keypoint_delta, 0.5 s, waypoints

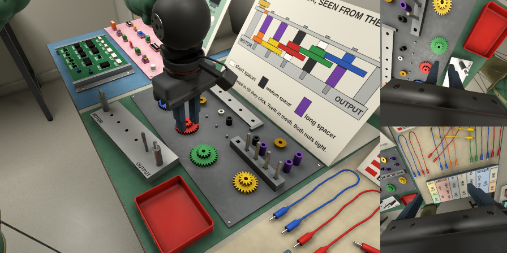R 228 203 84, 0 100 0, 51 0 -86, 110. L -22 375 401, 0 100 0, -76 0 -65, 23. Camera 485, -3 70 72, 100 4 0

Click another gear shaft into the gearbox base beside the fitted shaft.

R499499499500501501500501501 L626509494502500501502499501
